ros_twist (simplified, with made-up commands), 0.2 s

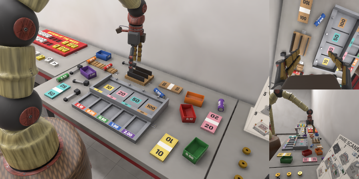R 556 248 128, -1 0 -100, -70 -71 1, 108. Base. Camera 93 -507 630, 43 68 -60, 86 -51 4

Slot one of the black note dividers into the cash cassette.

twist: {linear: {x: 0.113, y: 0.109, z: -0.099}, angular: {x: 0.01, y: -0.04, z: -1.14}}
gripper: {position: 0.068}
cmd_vel: {linear: {x: 0.000, y: 0.000}, angular: {z: 0.00}}
